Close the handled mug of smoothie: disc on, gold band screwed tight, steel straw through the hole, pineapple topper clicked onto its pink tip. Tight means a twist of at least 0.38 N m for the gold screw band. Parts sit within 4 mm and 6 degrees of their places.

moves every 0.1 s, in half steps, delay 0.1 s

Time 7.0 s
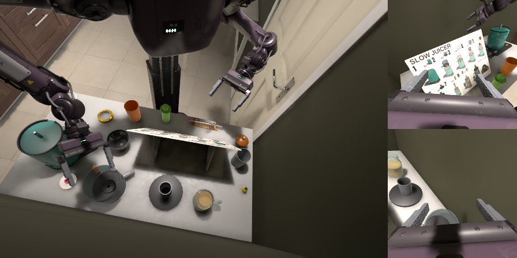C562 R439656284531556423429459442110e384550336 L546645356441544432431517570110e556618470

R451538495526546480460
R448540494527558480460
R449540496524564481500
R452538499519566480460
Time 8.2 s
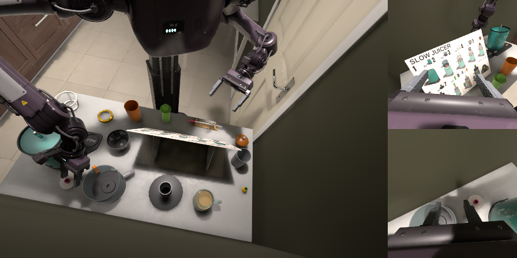C562 R410679284472582451418506557050e379563342 L546645356441544432431517570110e556618470

R466528518513562488500
R466532518514566490500
R462534519513566494500
R460538522512568499500
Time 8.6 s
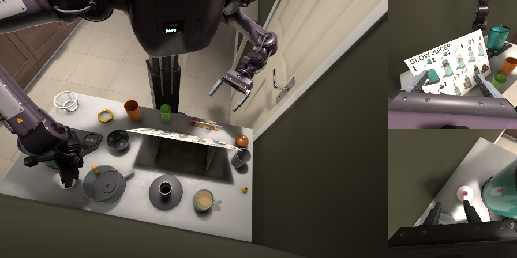C562 R402686287462589475454506589050e379577343 L546645356441544432431517570110e556618470

R462540521509564502500
R466540518506556507500
R475534513502540508500
R488524510500524506500
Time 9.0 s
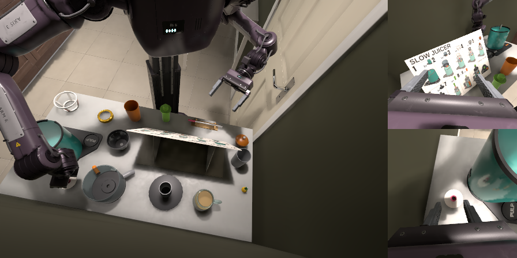C562 R394695291454589500498500600050e385594341 L546645356441544432431517570110e556618470

R493512506499512504500
R499504504
hold
R501498502
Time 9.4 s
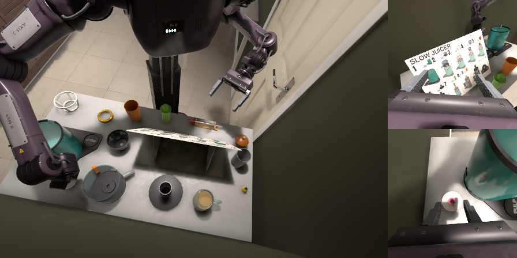C562 R392697291452588503506500600050e388599341 L546645356441543432431517570110e556618470

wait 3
R500496500
hold
R501498502
hold
hold
R497508503
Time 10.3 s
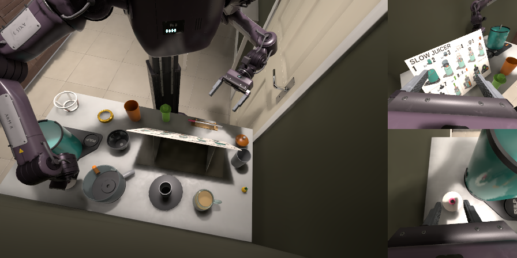C562 R392697291452588503506500600050e388599341 L546645356441543432431517570110e556618470

R492520502
R490530501
R490536501
R490540501
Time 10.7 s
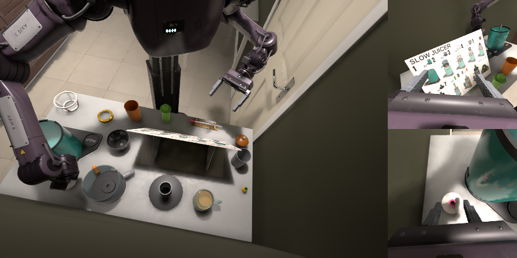C562 R391702291452588503506500600050e388600341 L546645356441543432431517570110e556618470

R488538501
R490530503
R494522502
R496510501
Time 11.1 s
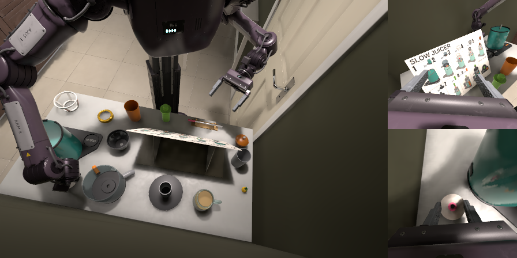C562 R388710291452588503506500600050e390604341 L546645356441544432431517570110e556618470

R501502502
hold
R501498504500500500460
R501498502500500500460
R501498502500500500460
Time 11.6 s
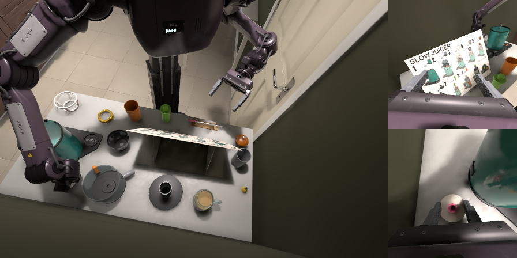C562 R388712291452588503506500600050e391604341 L546645356441543432431517570110e556618470

hold
R502498501500500500461
hold
R501498502
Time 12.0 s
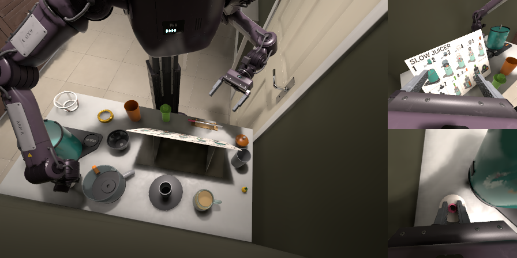C562 R388712291452588503506500600020e391605341 L546645356441544432431517570110e556618470

hold
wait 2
R501484502
R501468502
R502452499500492500500
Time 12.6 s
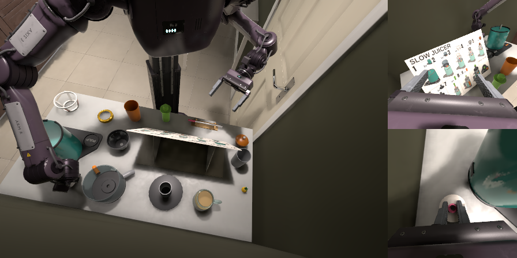C562 R388710291452588503506500600019e390604341 L546645356441544432431517570110e556618470

R505436494500484500500
R519420486500472500500
R537410477500458500500
R556414469500446500500
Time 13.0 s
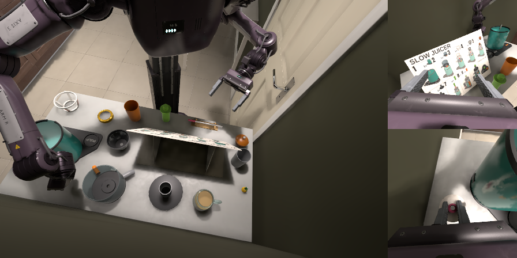C562 R391695288453588494489500599019e385595341 L546645356441543432431517570110e556618470

R575424464500440500500
R589436462500434500500
R597450462500430500500
R603462466498428501500
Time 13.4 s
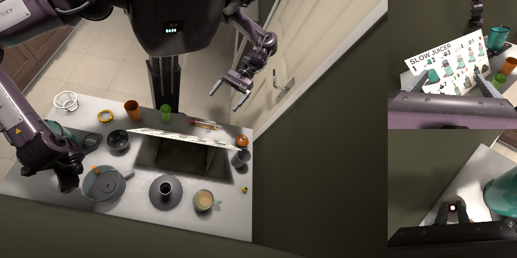C562 R408679280461588473443500582019e382585340 L546645356441543432431517570110e556618470

R606470472498426501500
R607478475499426498500
R608484479499428498500
R613490480499428498500
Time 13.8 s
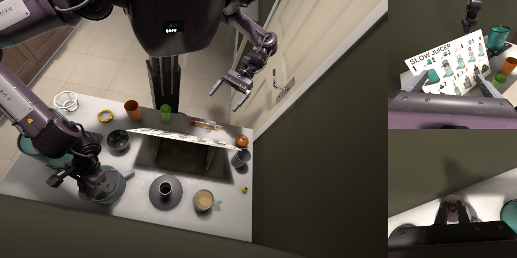C562 R428674274478588458411499546019e383585340 L546645356441543432431517570110e556618470

R615494481499426498500
R618498485499428498500
R619500487499430498500
R620504491499434498500
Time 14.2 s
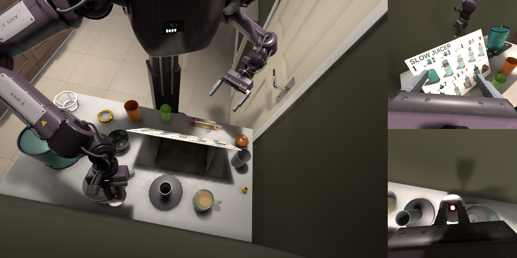C562 R457673269507588453401500485019e386590337 L546645356441544432431517570110e556618470

R619506493500440500500
R615510494500448500500
R611510495499458498500
R605512497498474499500
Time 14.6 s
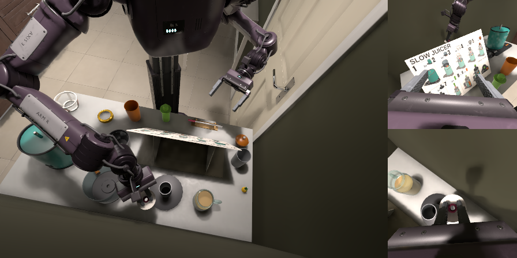C562 R483675267527588461417500444019e396602331 L546645356441544432431517570110e556618470

R599514497498490501500
R594512496500498500500
R586510496
R562508499
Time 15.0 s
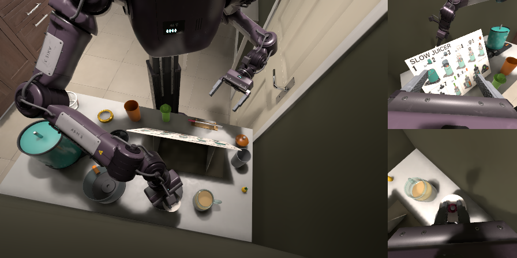C562 R505678265530588463422500437019e413612324 L546645356441543432431517570110e556618470

R537504500
R517500501
R502498501
hold
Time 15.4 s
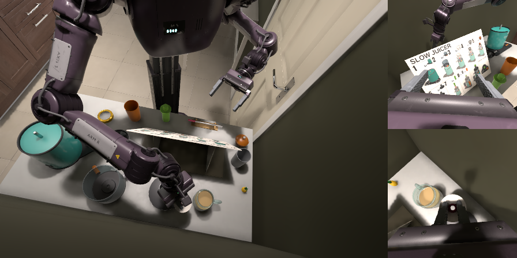C562 R513679265530588463422500438019e421615322 L546645356441543432431517570110e556617470

hold
hold
hold
R511498503
R527498507
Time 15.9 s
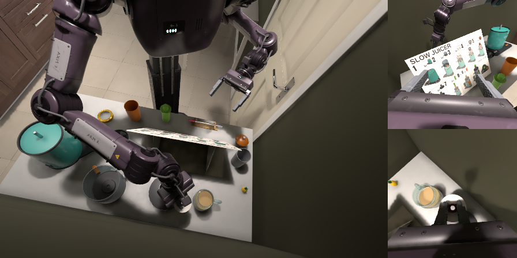C562 R513679265530588463422500438019e421615322 L546645356441543432431517570110e556617470

R547500511
R565500517
R574500518
R571502517
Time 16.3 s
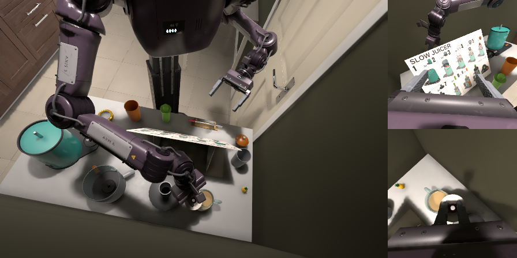C562 R525679267530588463422500438019e429617321 L546645356441543432431517570110e556617470

R552508514
R531510508
R512514505
R501514502500500500526
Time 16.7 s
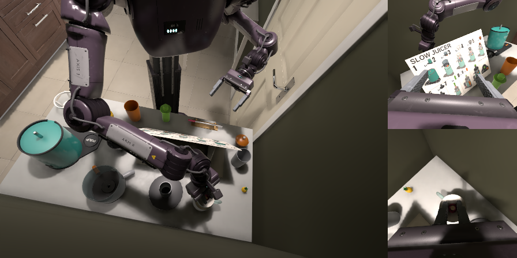C562 R536682270530588463422500438019e440618320 L547645356441543432431517570110e556617470

Re502506506
R499502502
hold
hold
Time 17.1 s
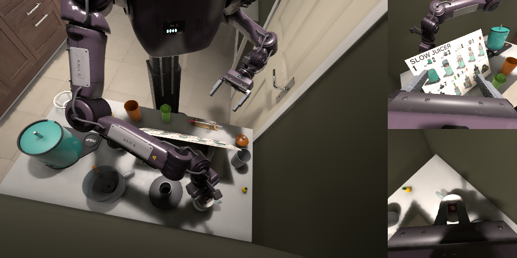C562 R536684270530588463422500438020e440619320 L546645356441543432431517570110e556617470

hold
hold
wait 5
R496500499
hold
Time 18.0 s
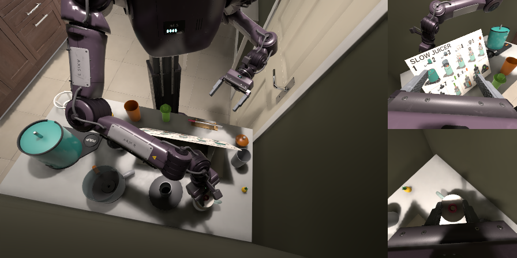C562 R536684270530588463422500438045e440619320 L547645356441543432431517570110e556617470

hold
hold
R497484505 L499496488e526502495
R492466509 L498494471502498501500e550506486
